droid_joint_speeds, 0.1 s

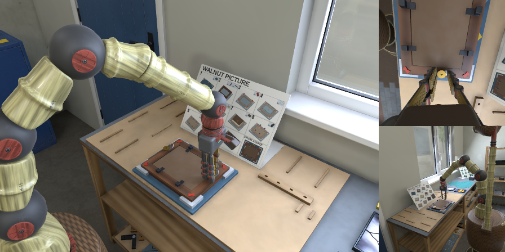R joints 18 12 30 89 -1 49 -113, 575 -180 855, 0 -1 -100, 99 10 0, 29. Torso joints 80. Camera -37 -628 1597, 61 54 -58, 66 -75 -2

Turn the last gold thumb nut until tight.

[-0.01, -0.02, 0.00, 0.02, -0.01, -0.02, -1.96, 0.88, 0.000]
